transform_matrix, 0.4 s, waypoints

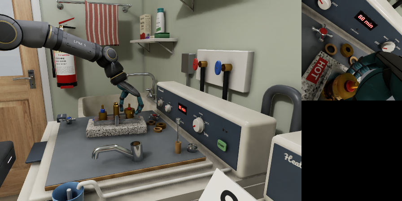R 588 155 94, -14 5 -99, 91 -38 -15, 45, tips 12 9 105, 20 67 105, 5 67 105. Base. Camera 414 -615 335, 31 92 -25, 95 -32 0
matrix: 0.388 0.911 -0.139 0.588 0.922 -0.385 0.049 0.155 -0.009 -0.147 -0.989 0.094; gripper: 0.045; thumb: 0.012 0.009 0.105; index: 0.020 0.067 0.105; middle: 0.005 0.067 0.105
base: 0.000 0.000 0.000

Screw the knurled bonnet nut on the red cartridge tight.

matrix: -0.604 0.789 -0.116 0.587 0.797 0.597 -0.091 0.156 -0.002 -0.148 -0.989 0.094; gripper: 0.046; index: 0.020 0.068 0.105; middle: 0.005 0.068 0.105
